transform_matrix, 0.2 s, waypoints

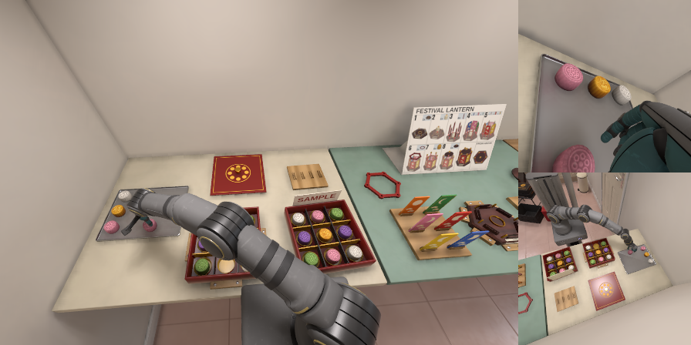R 434 531 61, 0 0 -100, 69 73 0, 31, tips 13 9 105, 13 70 105, 5 36 62. Base. Head -5 48. Camera 19 154 731, 67 -6 -74, -8 -100 0
matrix: -0.725 0.689 -0.005 0.434 0.689 0.725 0.002 0.531 0.005 -0.002 -1.000 0.061; gripper: 0.031; thumb: 0.013 0.009 0.105; index: 0.013 0.070 0.105; middle: 0.005 0.036 0.062
base: 0.000 0.000 0.000
head: -0.081 0.830

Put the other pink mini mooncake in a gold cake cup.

matrix: -0.725 0.689 0.004 0.433 0.689 0.725 0.000 0.532 -0.003 0.003 -1.000 0.047; gripper: 0.036; thumb: 0.013 0.006 0.105; index: 0.013 0.073 0.105
head: -0.083 0.830
